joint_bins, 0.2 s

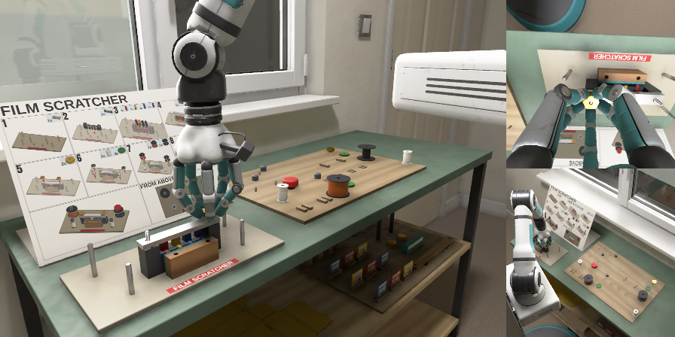R joints -62 45 103 0 32 5, 307 463 847, 0 0 -100, 55 83 0, 21, tips 0 -17 146, 17 -6 147, 11 15 146, -11 16 146, -17 -5 146. Torso joints 734. Base. Camera -280 626 1103, 88 -37 -29, -39 -92 -2

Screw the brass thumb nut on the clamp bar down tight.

128 128 128 127 128 207 11 128 128 128 128 128 128 128 128 128 128 128 128 128 128 128 128 128 128 128
